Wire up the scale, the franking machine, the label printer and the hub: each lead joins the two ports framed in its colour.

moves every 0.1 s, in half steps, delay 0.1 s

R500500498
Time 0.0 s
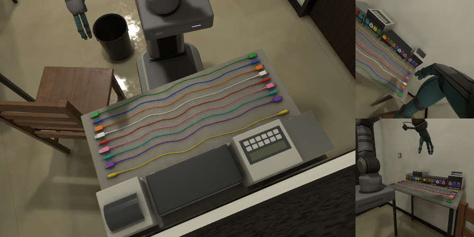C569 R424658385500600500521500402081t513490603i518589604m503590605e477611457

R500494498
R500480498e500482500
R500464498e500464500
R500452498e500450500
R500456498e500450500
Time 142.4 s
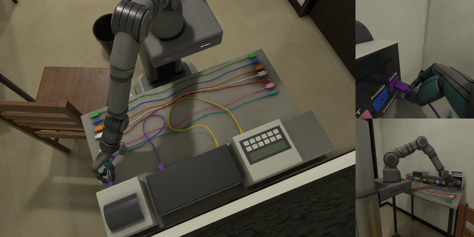C569 R429730279525574438407500463001t513528604i514547606m505537562e463637365

Rt500504500
Rt500502499
Rt501508498i502491497m500500498
Rm500500497
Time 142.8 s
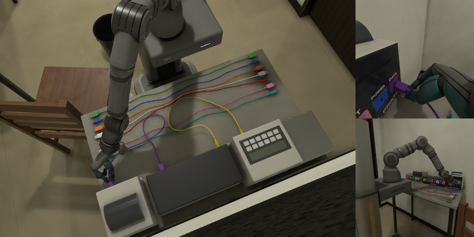C569 R429730279525574438407500463000t513529605i514543606m505537562e463637365

Ri501492497
Rt501510497i501492497m500500497
Rt500511497i501491497
R502496500m500500497
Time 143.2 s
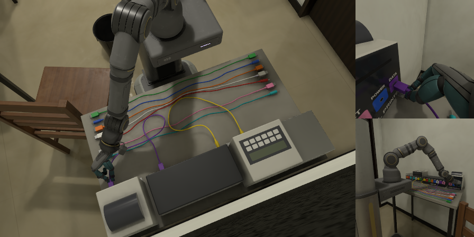C569 R429730279525574438407500463000t513528605i514542605m505537558e463636365

R502494498
R505494497t501511497m500500498
R505496495500502500500t500509498i501493498m500501498
R505498493i502492497m500501499
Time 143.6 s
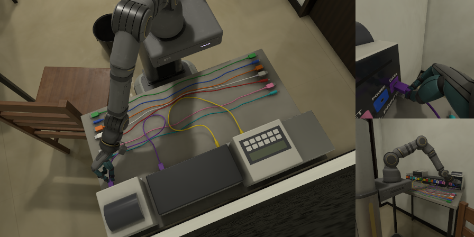C569 R429729279524574438407500464000t512529605i514542605m505537555e464636365

R507500491500504500500t501511497i502491497
R505500491t502512496i502490496
Rt501513496i501489496m500500499
Rt501514496i501487495
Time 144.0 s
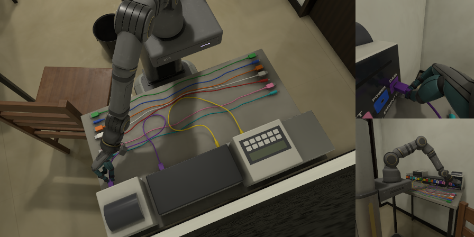C569 R429729279523574437406500466000t512530605i515543605m505538555e465636364

Rt502514495i502486494m500500498
hold
hold
R505502491t502514496
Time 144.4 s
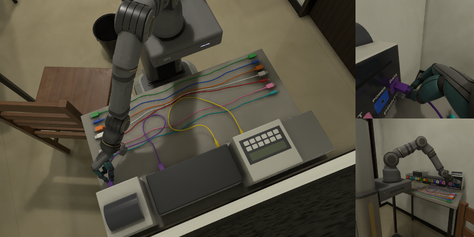C569 R429729279523574437406500466000t511530605i514543605m505538553e466636364

R506502489
R506502487500500500500
R508500485500502500500
R508500485
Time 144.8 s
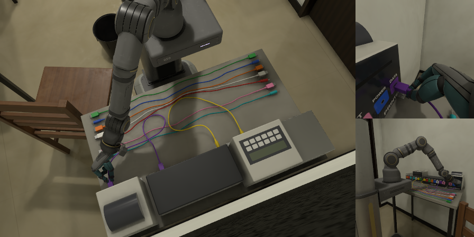C569 R429729279523574437406501467000t511531605i514543606m505538553e466637364

R508500485
hold
hold
hold
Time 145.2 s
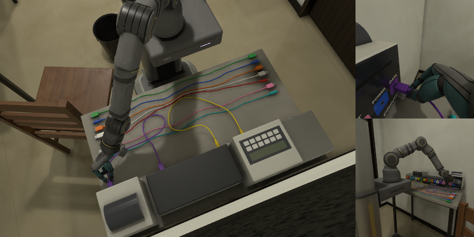C569 R428729279522575437405501467000t510531605i514543606m505538553e467637364

hold
R512498486
R514498484498500502500
R515498482498502502500
R515500480
hold
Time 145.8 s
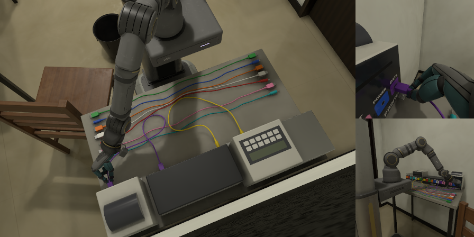C569 R429729279521574437405500469000t510532605i514544606m505538553e469637363

R510502485500500500500
hold
hold
R503500496500496500500
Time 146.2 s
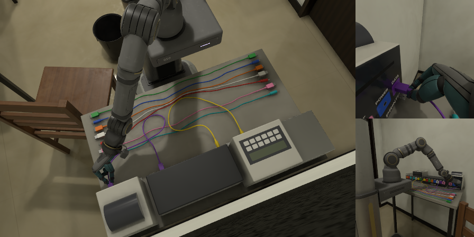C569 R429729278520575436405500469000t510532605i514544606m505538553e469638363

R497498504500494500500t503508497i502490496m500500502
R495494509500492500500t503501499i500500499m500500505
R494488513t502501500i499502500m500499509
R495478520500504500500t501495500i499509500m500499507
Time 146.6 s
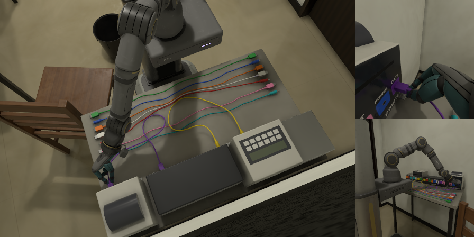C569 R429729279522575437406500466000t512531605i514545606m505537556e466636364

R497468522502518500500t501494500i499509499e550476505
R500466526504532501500i499507499m500500502e591484499
R504470529506540501500t500498500i499503500
R504480531506546501500i500500501
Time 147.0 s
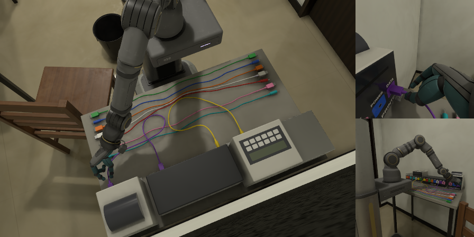C569 R428724283515576436403500477007t513525605i513553605m505536562e478633365

R504490531506548501500
R506496529506548501500i500499500
R511494524504546501500e666648510
R513490520504546503500e630650521
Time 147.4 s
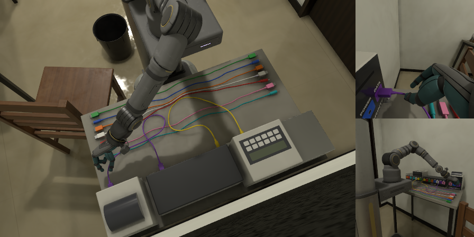C569 R428723289497579438400501506007t513525605i513553606m505536563e506648364

R511492522504546503500e584632522
R508498525506548501500e548606517
R506502527506548499500e524582514
R506504527504548499500
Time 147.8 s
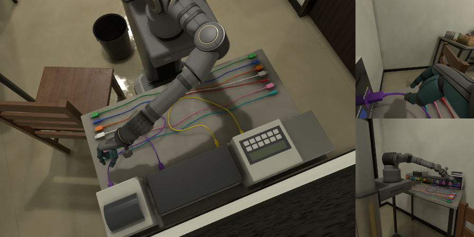C569 R429722293482580442405500530007t513525605i513553605m505536563e516665367

R504504529504548499500
R504506527505546497500
R504510527505546497500
R504514527505546497500
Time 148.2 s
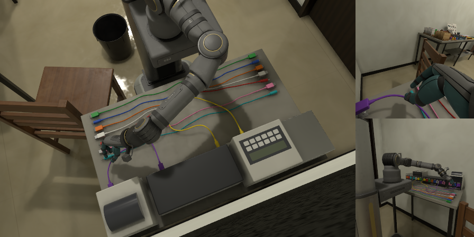C569 R430723298468581452417500556007t513525605i513553605m505536563e517674368

R505516525505546497500
R503520523505544495500
R503520521505540495500
R502518516503532496500
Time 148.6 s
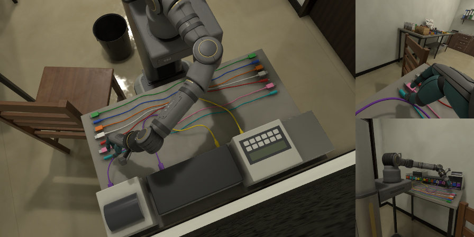C569 R430726303457584466438500579007t513525605i513553605m505536563e511677364

R502514512502524498500
R501508508
hold
hold
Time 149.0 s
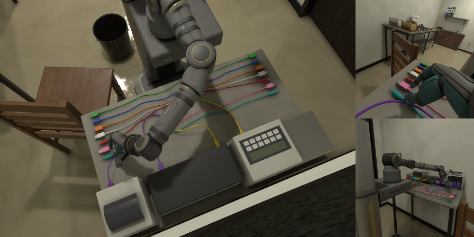C569 R431729306454584473450500586007t513525605i513553605m505536563e508678363

hold
R491510493500500498500
R484522486
R477534480500502498500
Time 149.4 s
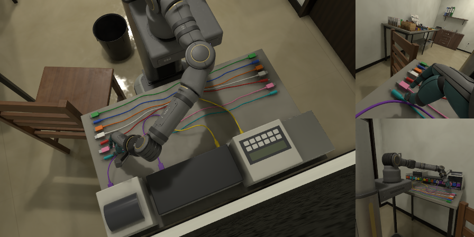C569 R430730305454585474450500586007t513525605i513553605m505536563e506678362

R475540478
R480540485
R487536490
R494526497
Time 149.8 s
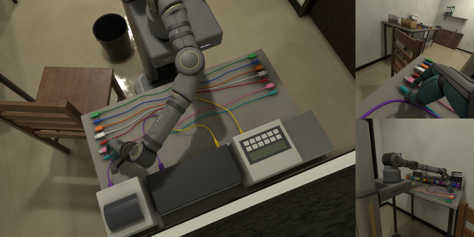C569 R426737302454585474451500587007t513525605i513553605m505536563e499681359

R498518498
hold
hold
R498504500
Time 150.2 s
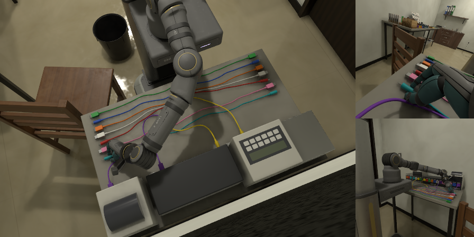C569 R426739302454585474450500587006t513526605i513553605m505536563e498682359

Rt500505500i501495500
hold
Rt499506500i500494500
Rt499502499i500498499
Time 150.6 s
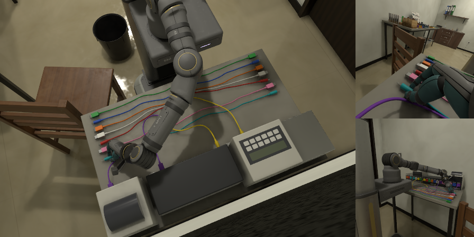C569 R426739302454585474450500587003t514528605i513550606m505536563e498682359

Rt499508498i501492498m500500499
Rt500512496i502489496m500500497
hold
Rm500500497
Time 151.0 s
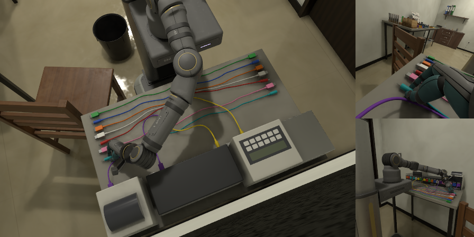C569 R426739302454585474450500587001t514529605i513548606m505537560e498682359

Rm500500497
hold
hold
R500496500m500500497
R498488500
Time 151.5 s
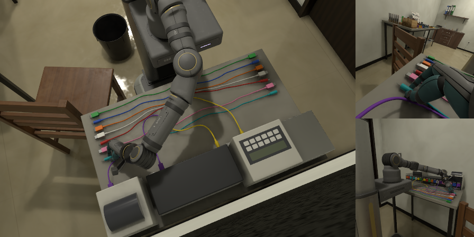C569 R426739302454585474450500587001t514529605i514548606m505537557e498682359

R497476506
R494466513500502500500t500508498i501493498m500501498
R488472529500504500500t500506499i501494499m500501500
R482484540m500500501e525498510
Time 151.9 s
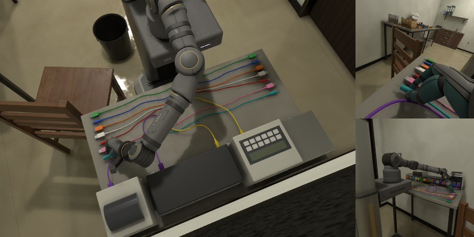C569 R425735304454585474451500587001t513529605i513549606m505537554e501680360

R482496542500504500500
R485500532m500499502
R492500517
R497500508500502500500
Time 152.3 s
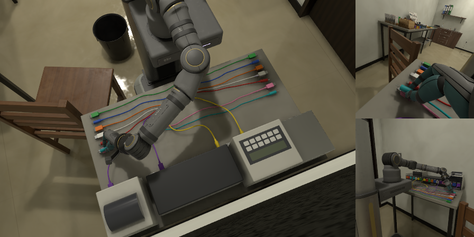C569 R422734310454585475453501588001t512529605i514549606m505537556e504680361

hold
hold
hold
R501504496500502500500
R501508496
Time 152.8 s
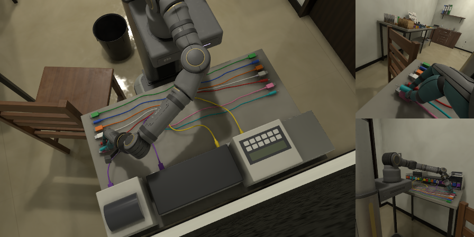C569 R422734310454585475453501588001t512529605i514549606m505536557e504680361

R501510496
R500512498
R500512498
R500514500
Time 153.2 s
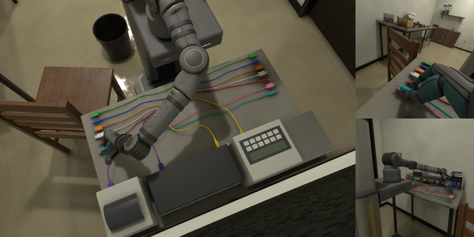C569 R422736310453585475454501589001t513529605i514549606m505536557e503681361

R500514500
hold
hold
R504496499500496498500t500510497i501491497
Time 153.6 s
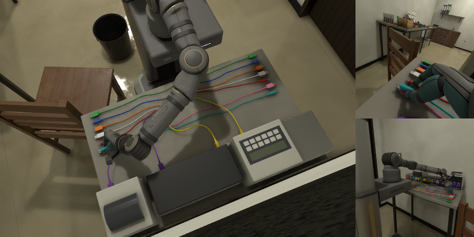C569 R422736310453585475454500589001t513529605i514548606m505536557e503681361

R510480499500492498500t500517493i502484493
R520460501500484498500t502525489i504476488m500501499
R532444505500476500500t502523490i504478489m500500498
R553436510500468500500t502515495i503485494m500500498
